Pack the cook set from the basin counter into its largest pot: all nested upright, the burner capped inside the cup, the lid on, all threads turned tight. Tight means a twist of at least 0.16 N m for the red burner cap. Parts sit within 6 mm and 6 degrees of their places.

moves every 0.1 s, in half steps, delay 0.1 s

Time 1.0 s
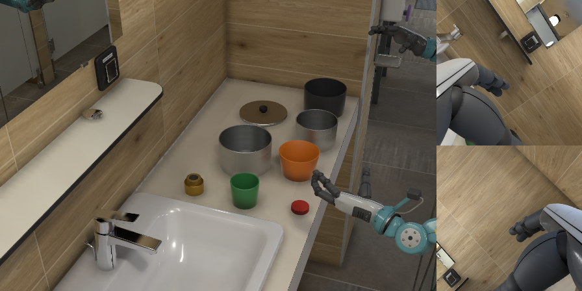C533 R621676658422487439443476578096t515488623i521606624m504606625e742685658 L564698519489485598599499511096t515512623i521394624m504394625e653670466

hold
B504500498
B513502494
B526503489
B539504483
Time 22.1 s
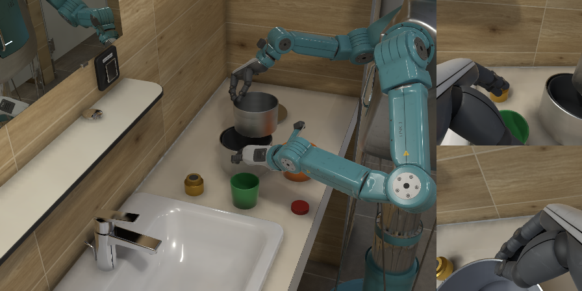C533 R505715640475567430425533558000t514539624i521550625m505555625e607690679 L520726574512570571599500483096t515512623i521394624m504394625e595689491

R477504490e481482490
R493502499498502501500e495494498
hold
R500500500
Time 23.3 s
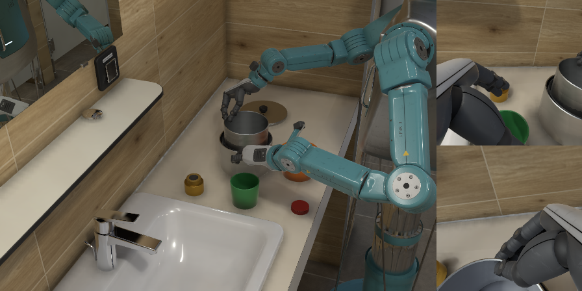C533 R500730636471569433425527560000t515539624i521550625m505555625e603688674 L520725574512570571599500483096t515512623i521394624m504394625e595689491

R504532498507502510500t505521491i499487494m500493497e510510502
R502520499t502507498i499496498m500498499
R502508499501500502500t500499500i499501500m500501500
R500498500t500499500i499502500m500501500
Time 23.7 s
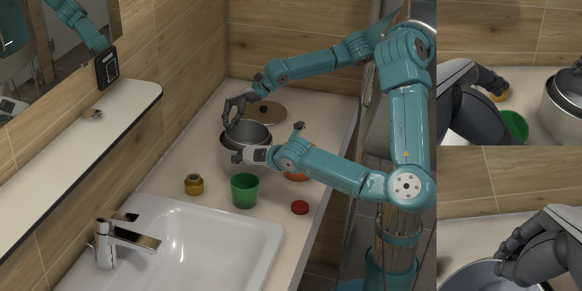C533 R500735636467570437424520562000t514538624i522551625m505556625e604690673 L520725574512570571599500483096t515512623i521394624m504394625e595689491

Rt501499500i500502500m500502500
Rt501499500i500502500m500502500
Rt501495500i499507500m500505500
Ri499508500m500505500
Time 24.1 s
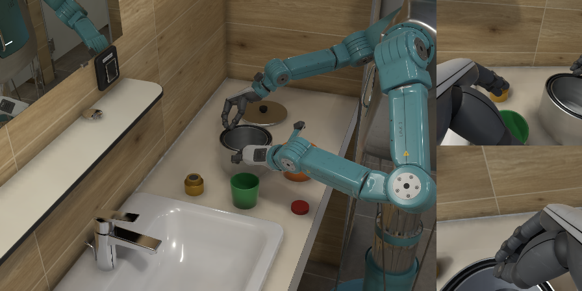C533 R500735636466570437424520562004t515537624i522553625m505558625e604690674 L520725574512570571599500483096t515512623i521394624m504394625e595689491

Rt500496500i500507500m500503500
hold
hold
hold
R500476500 L516508496500508504500t500495501i500505501m500506500
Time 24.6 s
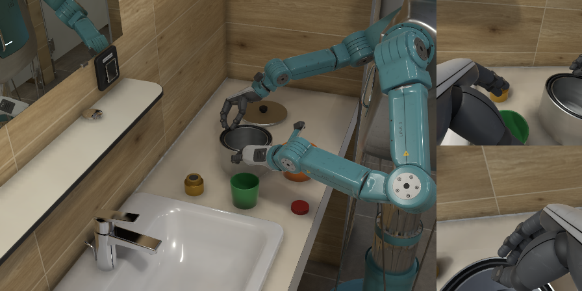C533 R500735636467570437424520562014t515532624i521561625m505562625e604690674 L520725574512570571599500483096t515512623i521394624m504394625e595689491

R502454504t500498500i500503500m499502500 L534516496503518510500t500489501i500511501m500511500
R512442523502508504500 L556522502504528516500t500489501i500512501m500512500
R524448546502518508500t500498500 L570526513506534520500t500487500i500512500m500512500
R536472574502528512500m500501500 L579528531505538522500t500488500i500511500m500512500e501482488
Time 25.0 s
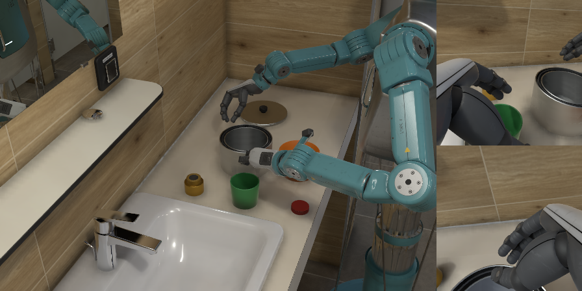C533 R501727638464570438425519564017t515531624i521563625m504563625e606690677 L527728574516570570595507471084t515503624i521405626m504403625e595683486

R546494596504534516500 L583528547505540522500t500488500i500511500m500512500
R550506605505538518500 L585522564505542522500t500487500i500511500m500512500
R550508605505538518500e579538522 L582516570505538522500t500488500i500512500m500512500
R547510597505538518500e572530516 L571514567505534518500t500490500i500512500m500512500
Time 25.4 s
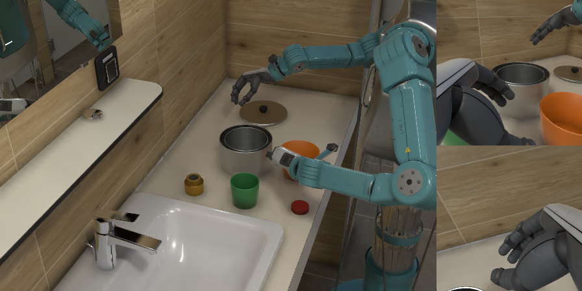C533 R509723657444566451441509580019t515530624i521564625m504564625e620698684 L545734583524570567581523446056t515489624i521418626m504417625e598684487

R541508587504534516500 L560512559504530516500t500491500i500512500m500512500
R533506566502526512500 L544510545502522512500t500491500i500511500m500511500
R521504545502518508500 L532506531502514508500t500491500i500506500m500505500
R512504523 L516502514502508504500t500497500i500504500m500504500
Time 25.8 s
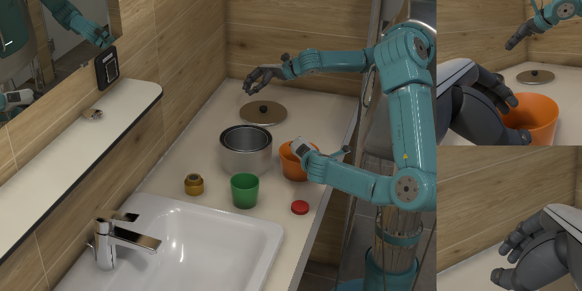C533 R518725676427560468461502592019t515530624i521564625m504564625e633703686 L558737595529571563565534432030t515477625i521432626m504432625e599691493

R504502507 L505500504t500496500
Lt500498499i500503499
Lt500493498i500505498m500503499
L501502502t500499500i500501500m500501500
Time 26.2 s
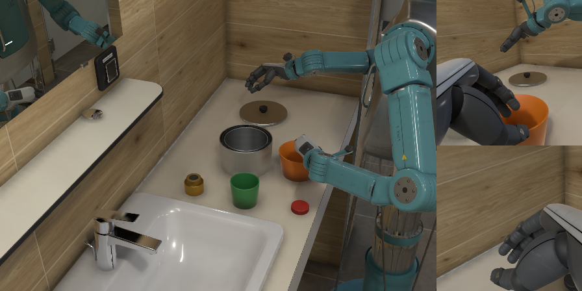C533 R519725679425559471465500594019t515530624i521564625m504564625e635704686 L560737597530571563561536430021t515472624i521436626m504436625e600692494

L506514511i500498501
L509526518t500502501i500497501m500499500
L509534518
L505536513
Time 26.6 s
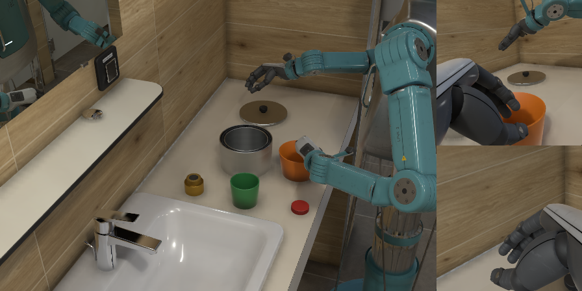C533 R519725679425559471465500594019t515530624i521564625m504564625e635704686 L562741599531571563562536430019t515471624i521436625m504437625e601695497

L503534505
L500528500
L500516500
L500506500
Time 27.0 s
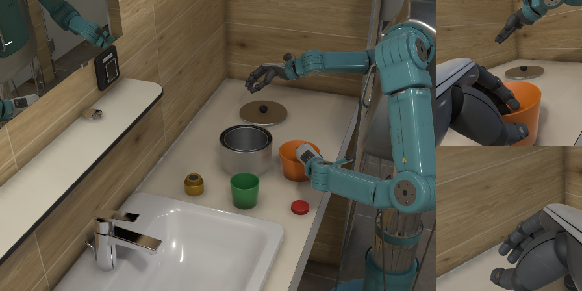C533 R519725679425559471465500594019t515530624i521564625m504564625e635704686 L562747600531571563562536430019t515471624i521436625m504436625e602698500

hold
Lt500497500i500503500m500502500
Lt500495500i500505500m500504500
Lt500495500i500505500m500504500
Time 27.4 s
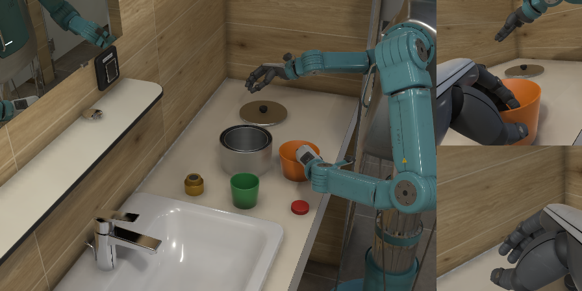C533 R519725679425559471465500594019t515530624i521564625m504564625e635704686 L562748600530571563562536430017t515469624i521437625m504437625e603698501

Lt500495500i500505500m500505500
Lt500496500i500505500m500505500
Lt500496500i500506500m500505500
Lt500496500i500506500m500505500
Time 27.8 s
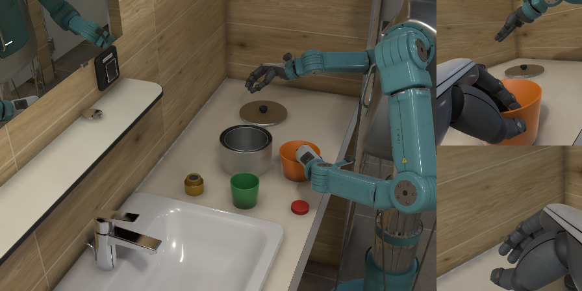C533 R519725679425559471465500594019t515530624i521564625m504564625e635704686 L562748600530571563562536430006t515464624i521443626m504443625e603698501

Lt500496500i500506500m500505500
Lt500499500i500502499m500502500
Lt501490496i499508496m500502498
L500496500t502479491i498514493m500504497
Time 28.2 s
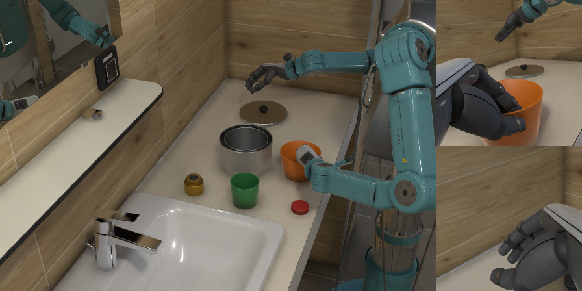C533 R519725679425559471465500594019t515530624i521564625m504564625e635704686 L562748600530571563562536430001t516463625i521447626m504447625e602698501

L500478500t503472487i498519491m500507496
L500454500
L496428502i499520491
L491410505500498500500i498519491m501508496
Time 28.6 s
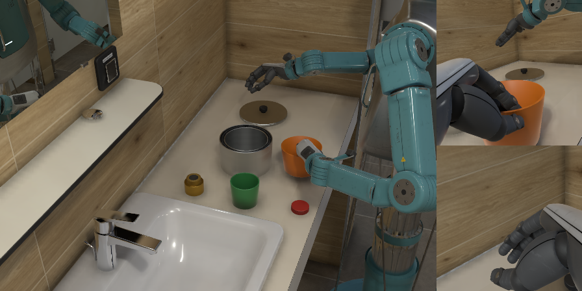C533 R519725679425559471465500594019t515530624i521564625m504564625e635704686 L562741600531572563562535430000t516460624i522447625m503447625e601696498

L479406511503494501500
L465410519503490501500e501510511
L447428528503484501500
L430450535504478503500
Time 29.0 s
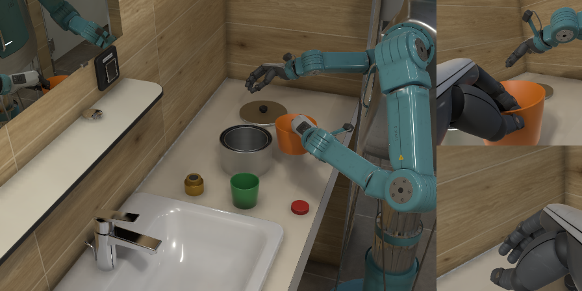C533 R519725679425559471465500594019t515530624i521564625m504564625e635704686 L555720604525571565566537434000t515460624i521447625m504447625e598696497

L418474541505476504500
L413490541505476504500
L415500540505476504500
R500500500 L421500535502476504500
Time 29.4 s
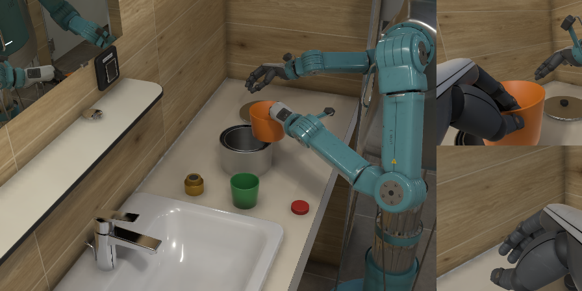C533 R519725679425559471465500594019t515530624i521564625m504564625e635704686 L538717612513570570574540446000t515460624i521447625m504447625e596704509

L439500525502482504500
L456500514502486504500
L476502506
hold
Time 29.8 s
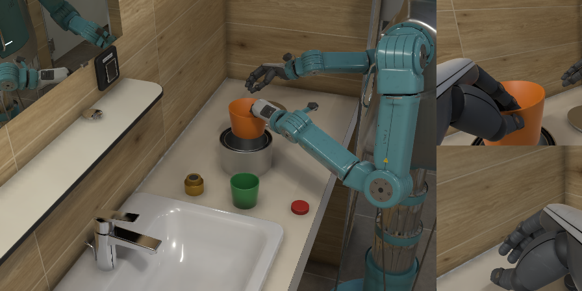C533 R519725679425559471465500594019t515530624i521564625m504564625e635704686 L526717617503569572580542456000t515460624i521447625m504447625e593710521

hold
hold
hold
L498516496499500494500
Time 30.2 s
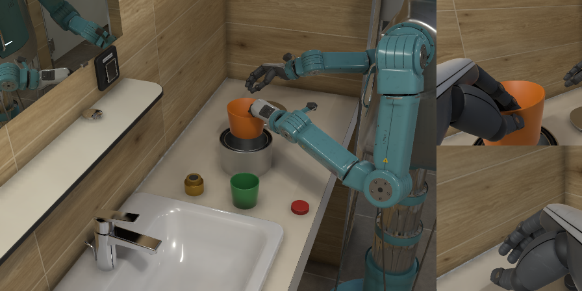C533 R519725679425559471465500594019t515530624i521564625m504564625e635704686 L526717617503569572580542456000t515460624i521447625m504447625e593710522

L495536494500500487500
L495548496
L497554499500500496500e502500499
L500552500498500496500
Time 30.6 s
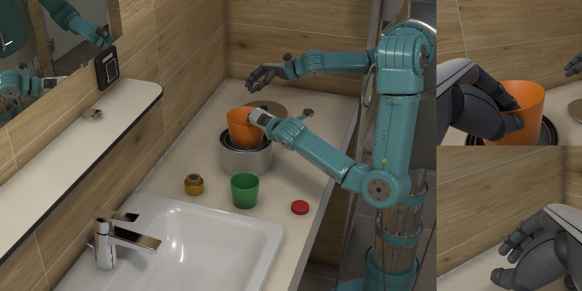C533 R519725679425559471465500594019t515530624i521564625m504564625e635704686 L525725617507569572582537456000t515460624i521447625m504447625e592710521

L499546503495500494500
L498536501493500490500
L496528502491498487500
L496522502491498487500
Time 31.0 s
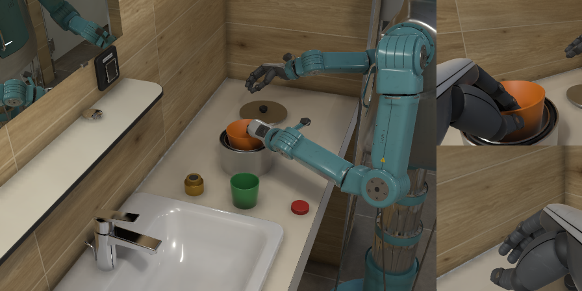C533 R519725679425559471465500594019t515530624i521564625m504564625e635704686 L525734617511571569584530455000t515460624i521447625m504447625e591710522

L497518504492500489500t502481492i499515494m501506497
L498510501495500494500t500493498i500505498m500502499
Lt500501500i500499500m500499500
Lt500501500
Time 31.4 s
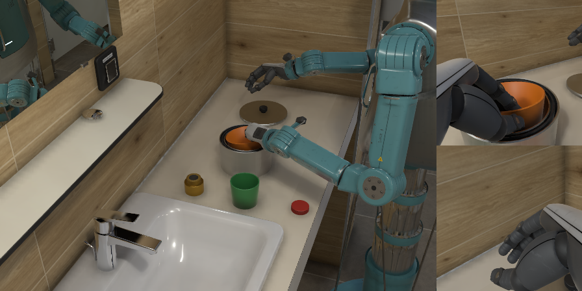C533 R519725679425559471465500594019t515530624i521564625m504564625e635704686 L524738617516574565586522454000t515461624i521447626m504447625e590711525

Lt500502500i500499500m500498500
Lt500502500i500498500m500498500
Lt500506500i500492500m500494500
Lt500506500i500491499
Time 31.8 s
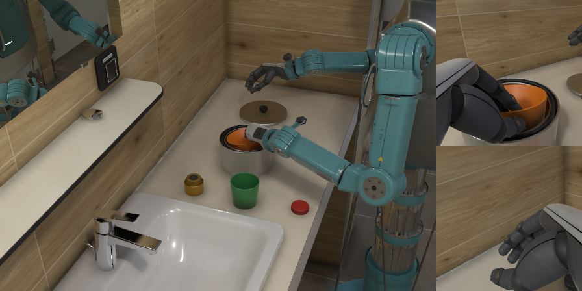C533 R519725679425559471465500594019t515530624i521564625m504564625e635704686 L524737617516574565586522454004t515463624i521444626m504444625e590711525

Li500495499
Lt500501500i500499500m500498500
hold
hold
L500474500
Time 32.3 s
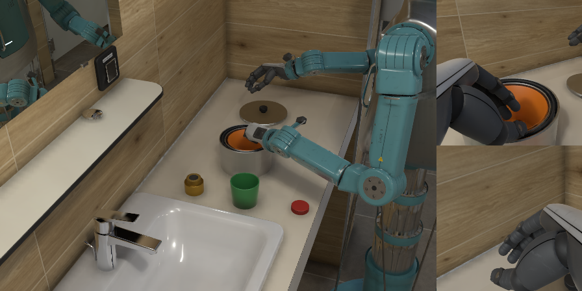C533 R519725679425559471465500594019t515530624i521564625m504564625e635704686 L525737617516574566586522454014t515468624i521438626m504439625e590711525

L497448499498504501500t500501500m500499500
L489442497494514505500
L480452492488528511500
L472474490483542516500
